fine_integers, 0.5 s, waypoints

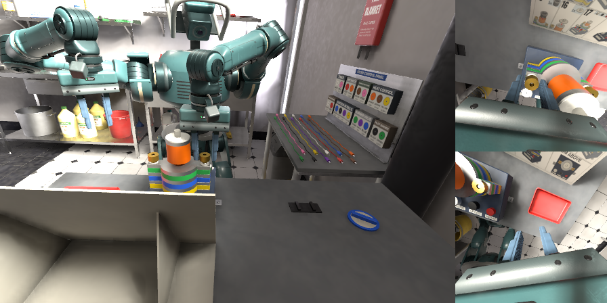R 380 -308 1060, -1 0 -100, 29 -96 0, 34. L 495 -65 998, 0 0 -100, -30 -95 0, 34. Base. Camera 968 -171 1253, -84 29 -45, 31 95 5
38008,-30823,105986,31067,4642,-96,3432,49520,-6469,99766,31040,-4729,-65,3369,0,0,0

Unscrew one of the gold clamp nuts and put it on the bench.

37959,-30833,106002,31067,4637,-70,3432,49509,-6628,99853,31031,-4735,3,0,0,0,0
